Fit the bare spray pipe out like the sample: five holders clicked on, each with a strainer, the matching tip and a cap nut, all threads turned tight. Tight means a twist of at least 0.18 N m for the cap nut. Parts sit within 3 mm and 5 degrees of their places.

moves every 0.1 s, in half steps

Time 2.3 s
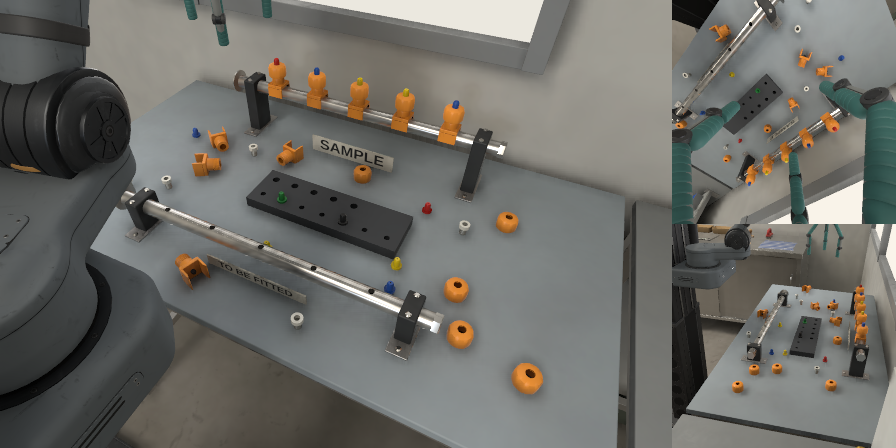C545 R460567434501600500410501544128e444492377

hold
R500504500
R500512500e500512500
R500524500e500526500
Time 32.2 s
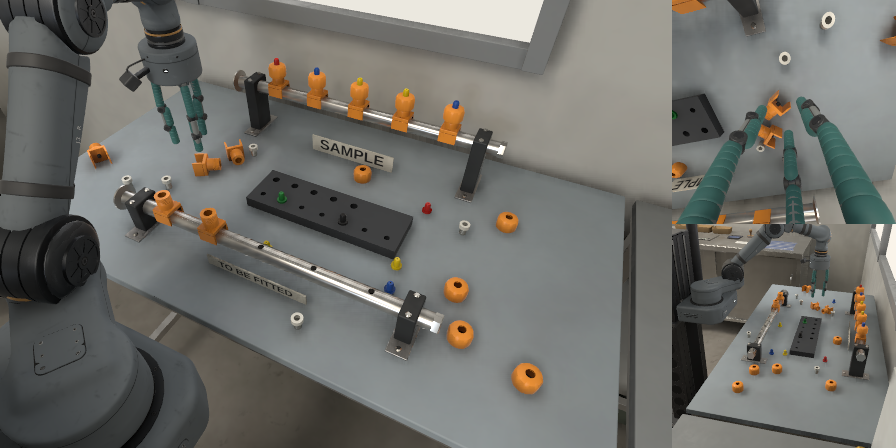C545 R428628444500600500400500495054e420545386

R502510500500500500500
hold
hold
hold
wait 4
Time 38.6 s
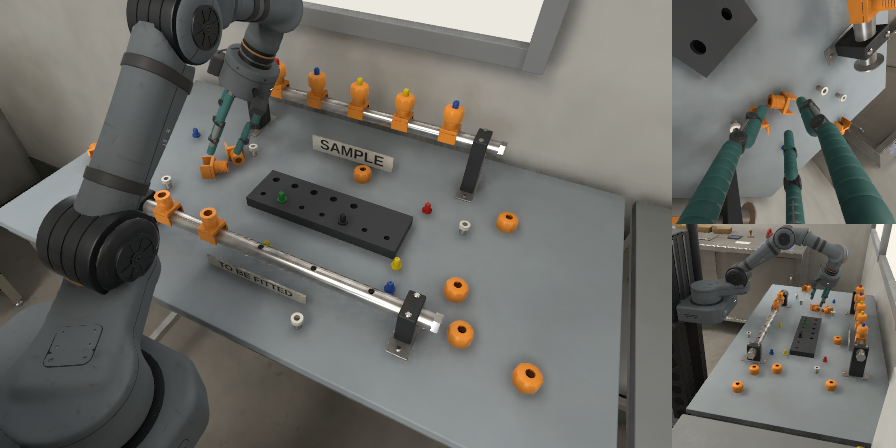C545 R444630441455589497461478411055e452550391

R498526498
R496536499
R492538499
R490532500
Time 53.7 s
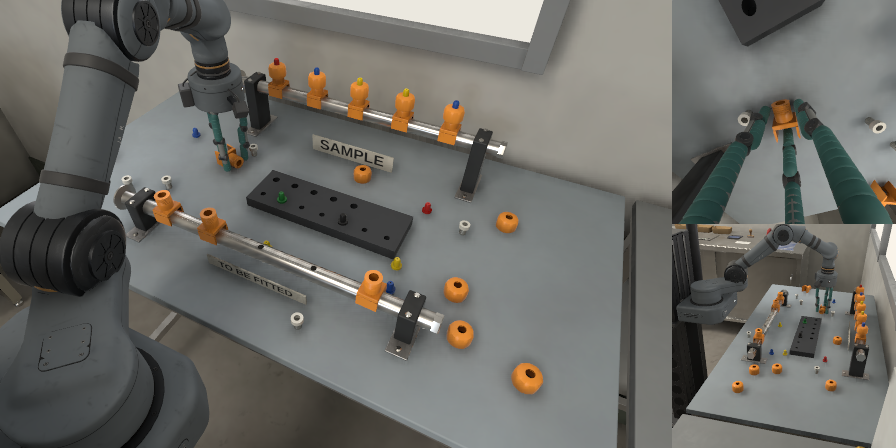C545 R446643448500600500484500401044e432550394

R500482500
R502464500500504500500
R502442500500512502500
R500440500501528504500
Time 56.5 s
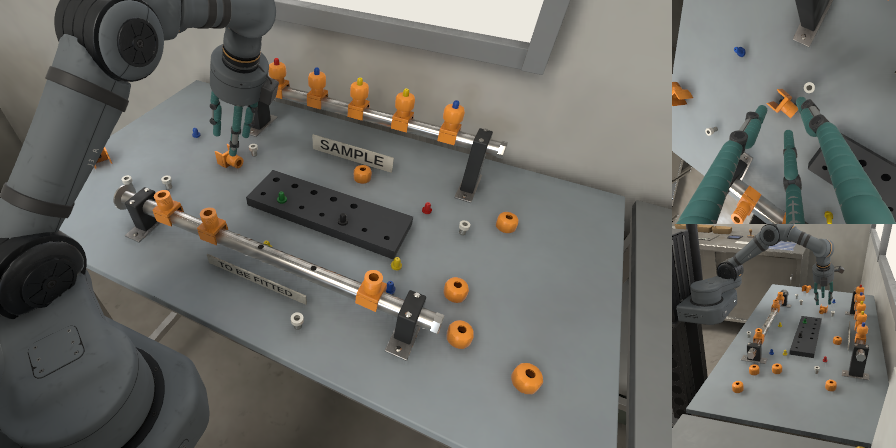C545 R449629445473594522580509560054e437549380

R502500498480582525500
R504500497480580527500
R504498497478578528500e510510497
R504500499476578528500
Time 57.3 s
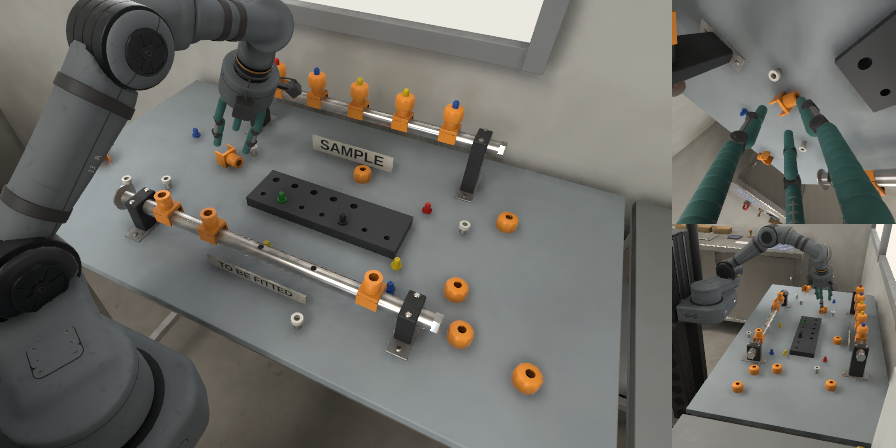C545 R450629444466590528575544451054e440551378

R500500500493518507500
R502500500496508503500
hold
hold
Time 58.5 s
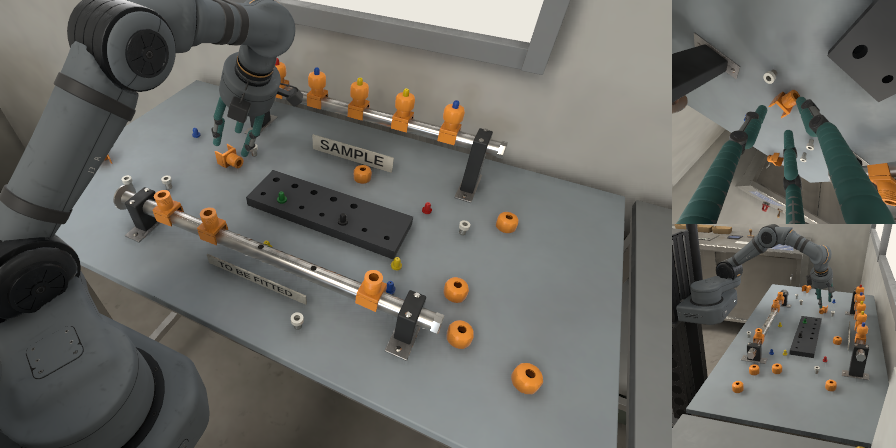C545 R450630444465589529569545443054e440551378

R496536503
R494536503
R493534505500498500500
R491526507
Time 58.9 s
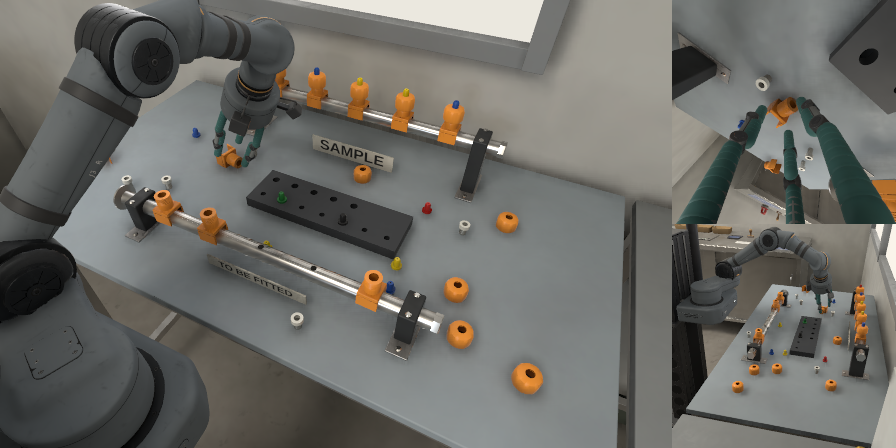C545 R449638445465589528569545444054e441554379

R491522507500500500476
R495514505
R498506500
R500502500
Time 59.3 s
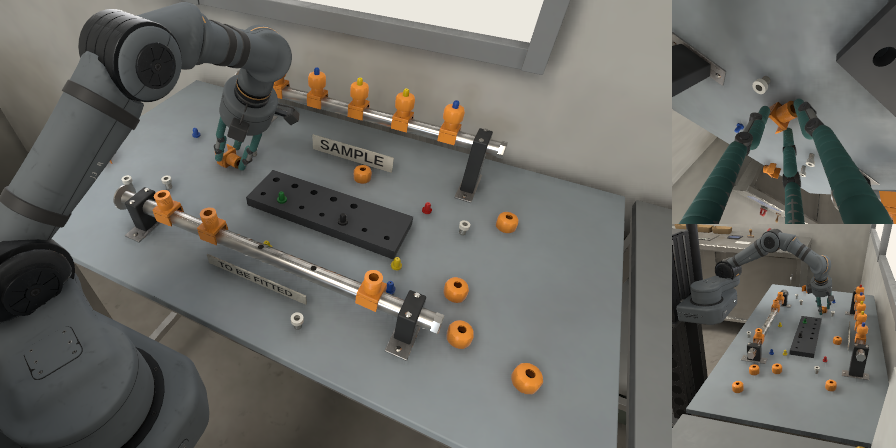C545 R447641446464589528569545444045e440556380

hold
hold
hold
hold
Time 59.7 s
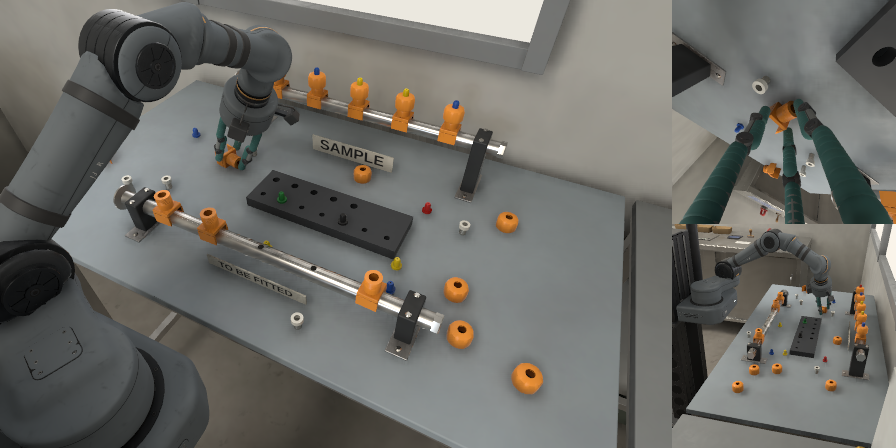C545 R447641446464589528569545444043e440556380

R500490500
R500476500
R500448498502498500500
R501424494504494499500e493474483
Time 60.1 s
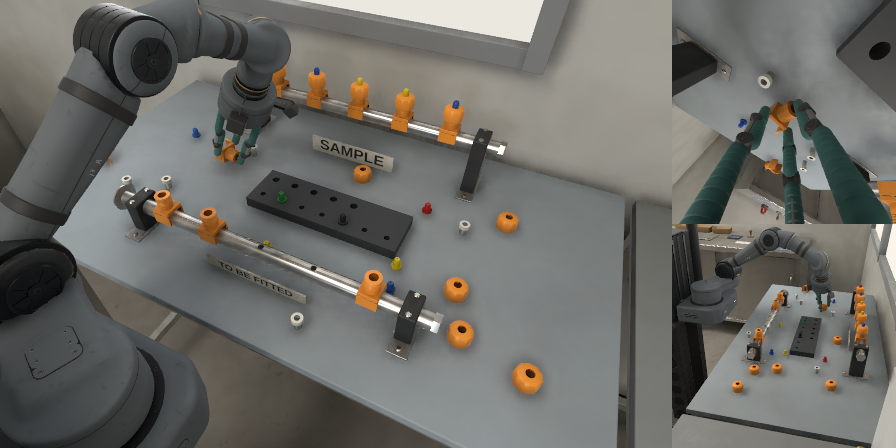C545 R447635446465589529570546444043e440553379

R507414477512478496500
R512416460521458495500
R520432444533442491500
R524454432541432488500
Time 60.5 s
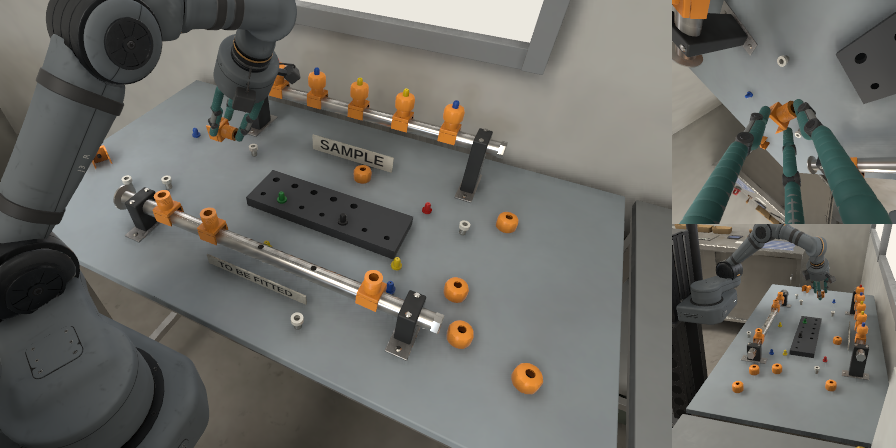C545 R450618438461586532584548474043e440545371

R523474426544426485500
R523490426546426485500
R525498425550428482500
R525500425552430482500
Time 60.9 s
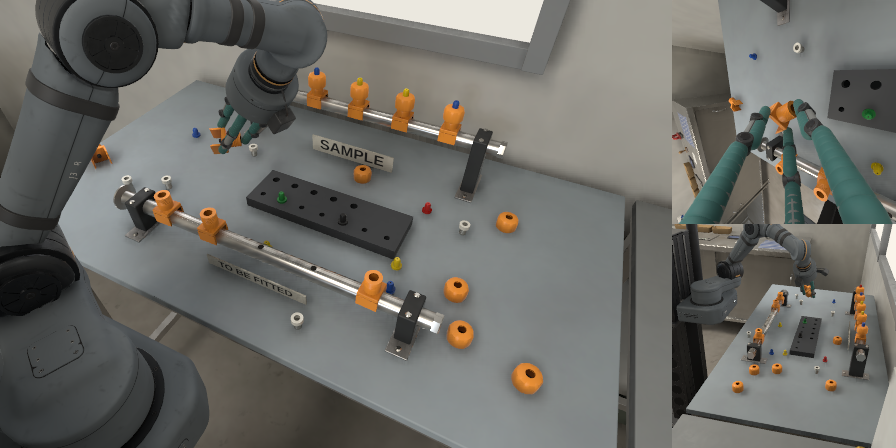C545 R455614422452579539586534538043e444541360

R525500423554432480500e533508465
R525500425555434477500
R525500423557434477500
R525500423559436477500
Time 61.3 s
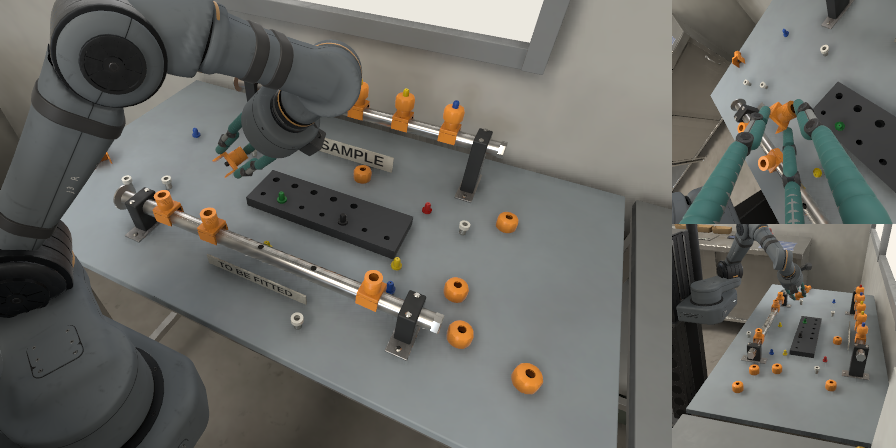C545 R460613405444570544557494582043e450541352

R525502425561440474500
R525500423563442474500
R525500423563444474500
R527502425564446472500
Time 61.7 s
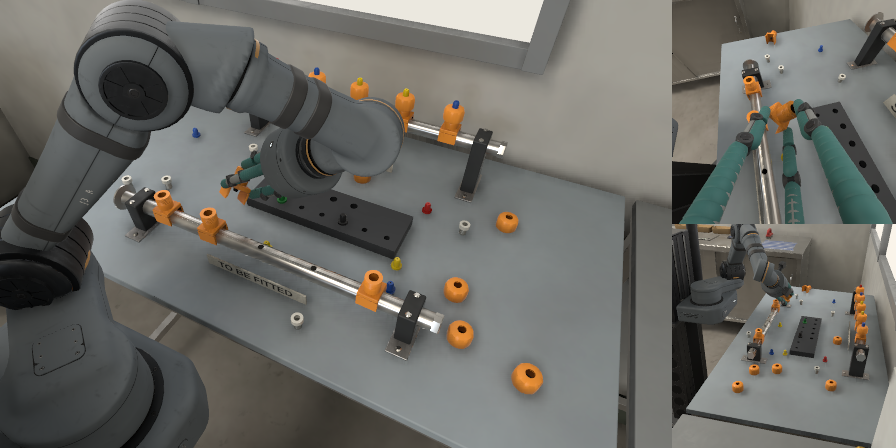C545 R465613388437560549513446583043e459543345

R525500425566448472500
R523500426566452472500
R521504436557460475500
R516512449547468479500
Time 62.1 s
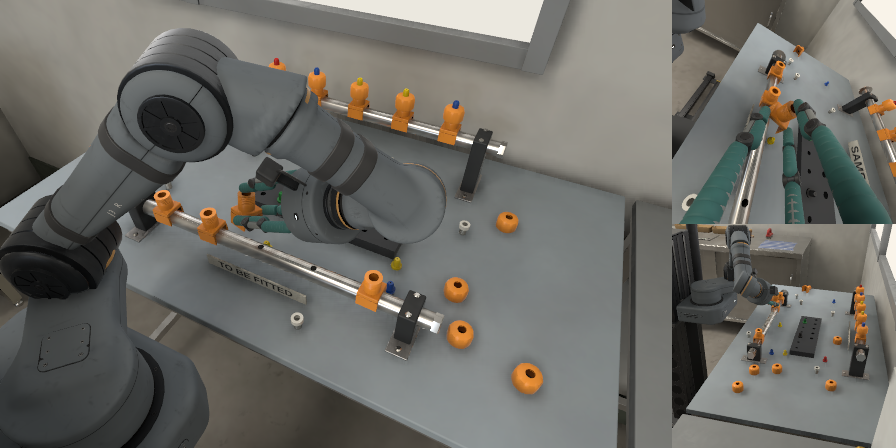C545 R470613373431550553474415547043e470546337

R511526466532478485500e538528482
R505536481519488493500e528530488
R501532492508494497500e513524494
R502518498502498498500
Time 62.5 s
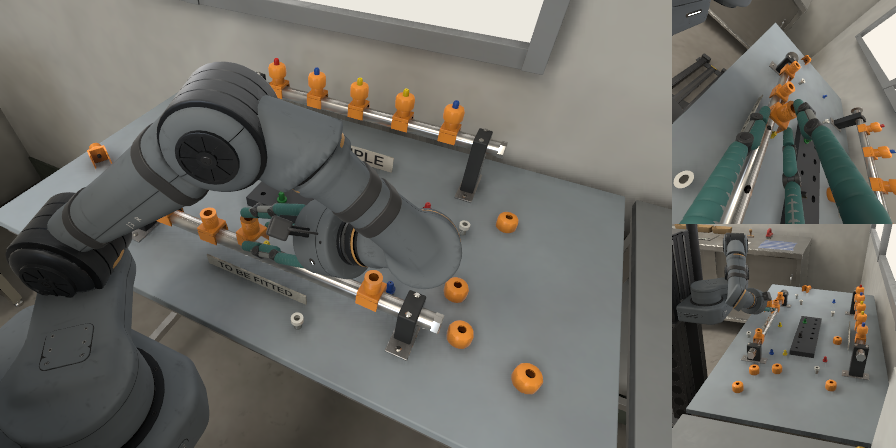C545 R472619368428545553464411528043e476552335

R500508500
hold
hold
hold
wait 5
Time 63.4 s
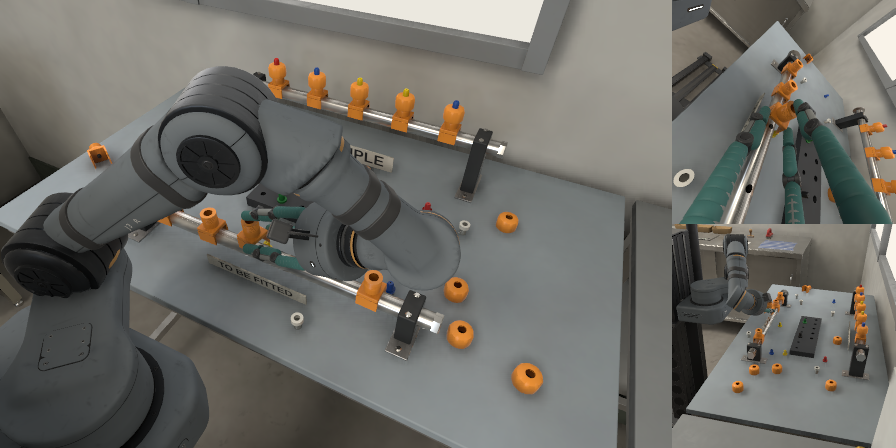C545 R472620368429546553463411528043e476553335

R502500500500498500500
R504500501500494500500
R505502505500486500500
R507506507500482500500
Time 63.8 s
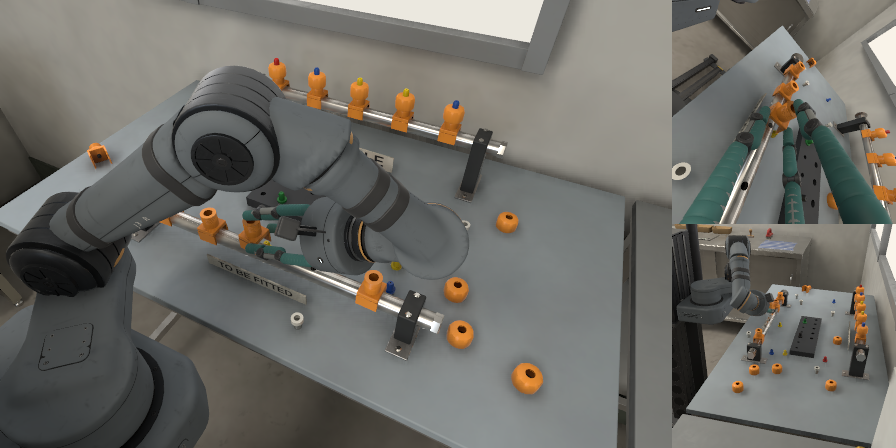C545 R473620368425546547461411525043e478553337

R507516507500482500500
R507524505500486500500
R505524503500492500500
R502522502
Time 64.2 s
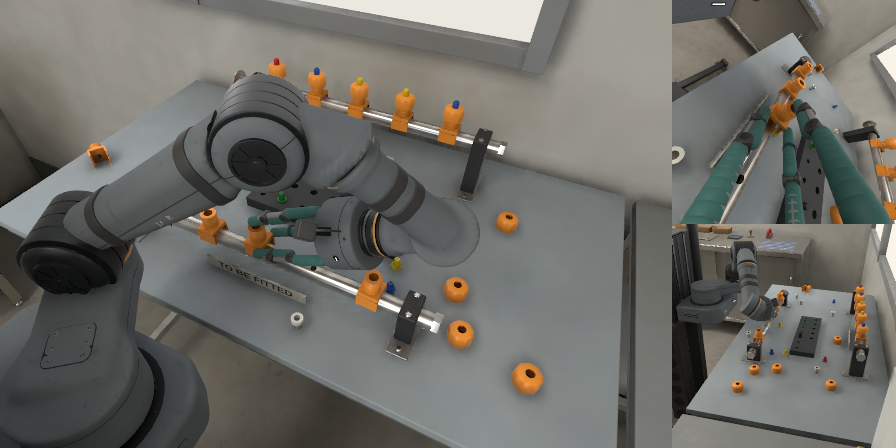C545 R474625370421546540460411521043e484558341

R500522498499500496500
R500526498
R500530500
R498528500495498495500
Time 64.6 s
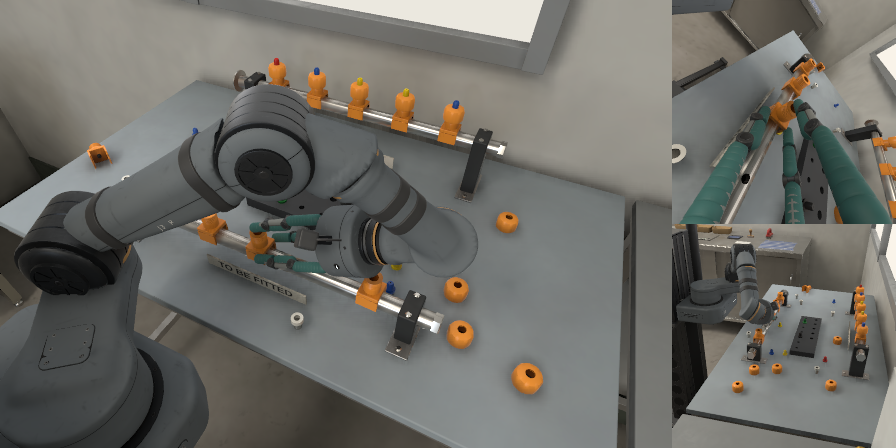C545 R474628369421545541460411521043e485560341

R498524500
R498524500
hold
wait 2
R498520500
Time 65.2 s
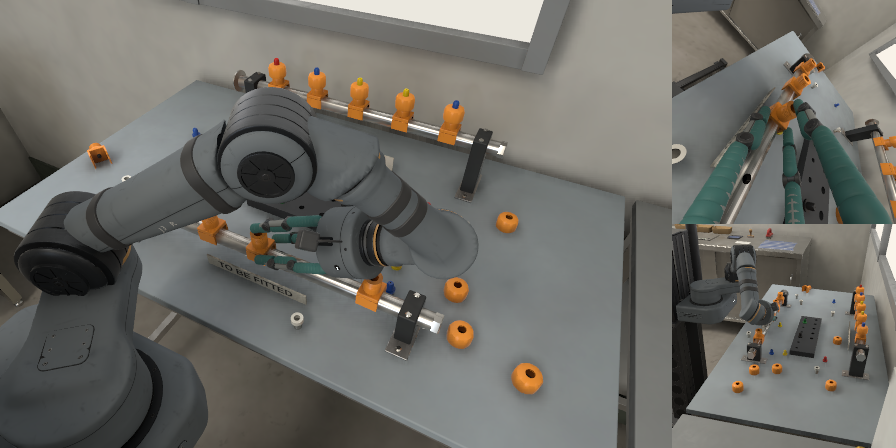C545 R474628369420545541461411521043e486561341

R498512500497498492500
R498504500497498494500
R498498500499498496500
R496494501500498498500
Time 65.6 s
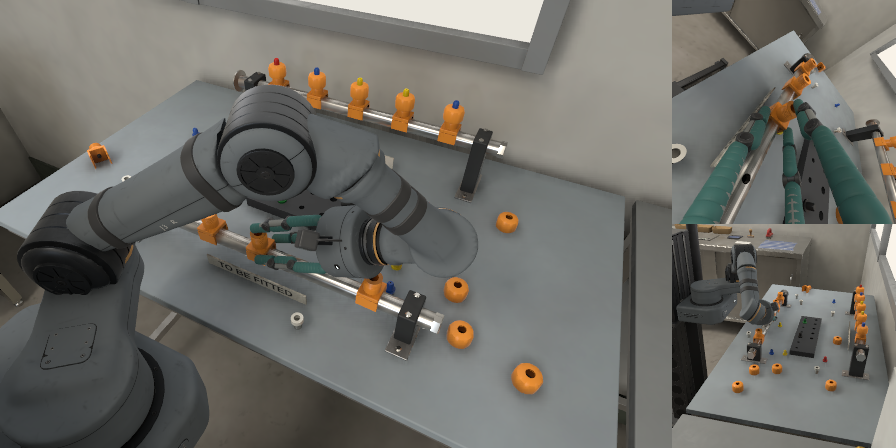C545 R474628369421545541460411521043e485560341

hold
hold
hold
R498496500500500502511
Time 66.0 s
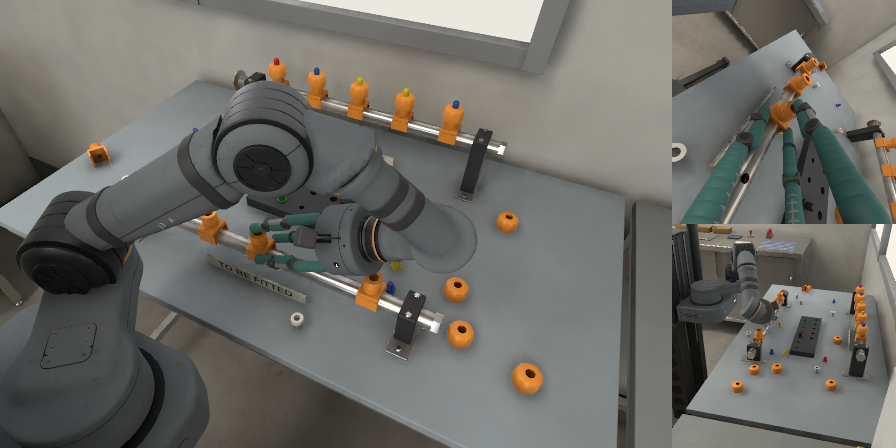C545 R474628369421547540459412521043e484559341

hold
hold
R500500500
R500496500
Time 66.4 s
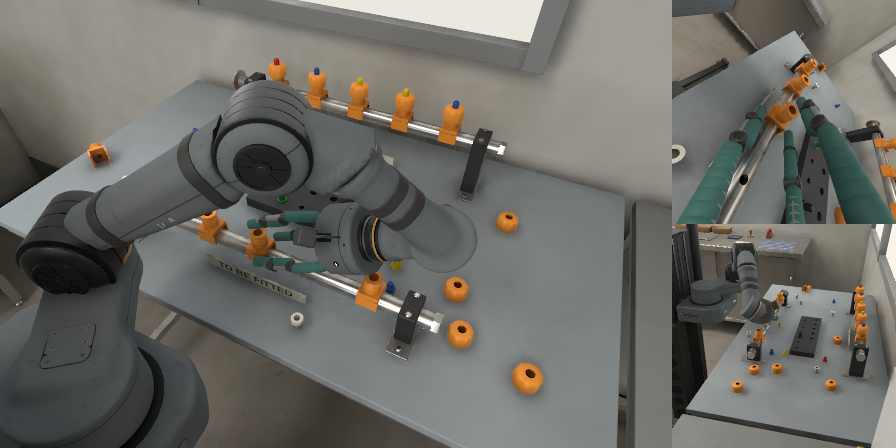C545 R474627369421546540459411521054e485559341

R500486498
R500468500
R500444502500500498500
R500430502497500494500
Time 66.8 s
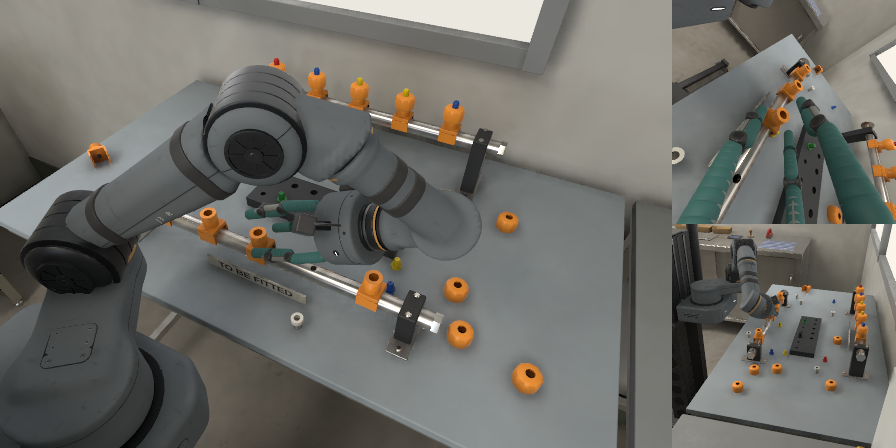C545 R474620369421547540458412522054e482554341

R503426504494500489500e458450506
R505436507491500479500
R508454511486500472500
R508474513483498466500
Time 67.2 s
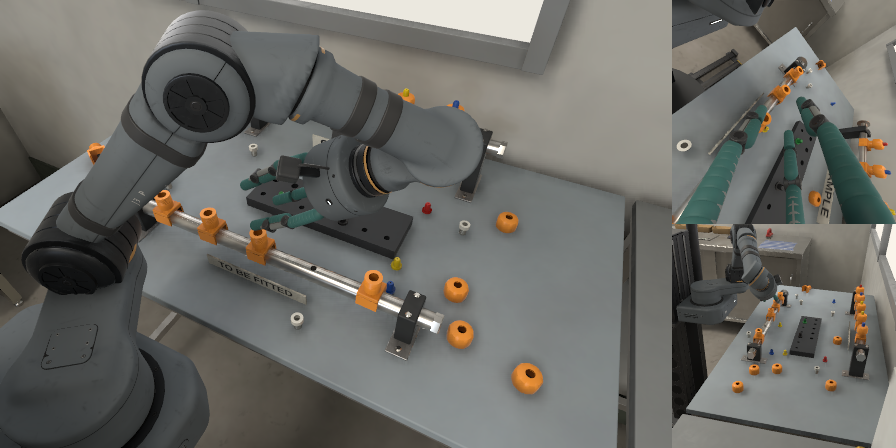C545 R475606371430562536445421529054e471543343

R508492513482498464500
R510502511482500464500
R510504511482500464500
R510504511482500464500
